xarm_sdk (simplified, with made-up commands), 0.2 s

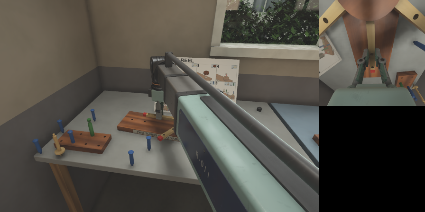R 288 -634 74, 0 0 -100, 13 99 0, 15. Base. Camera 192 23 494, 13 -86 -49, -99 -15 0
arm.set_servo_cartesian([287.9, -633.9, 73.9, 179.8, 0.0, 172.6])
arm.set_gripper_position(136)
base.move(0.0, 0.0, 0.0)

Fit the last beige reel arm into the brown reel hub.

arm.set_servo_cartesian([280.4, -632.9, 73.9, 179.8, 0.0, 172.5])
arm.set_gripper_position(71)
base.move(-0.1, 0.0, 0.0)
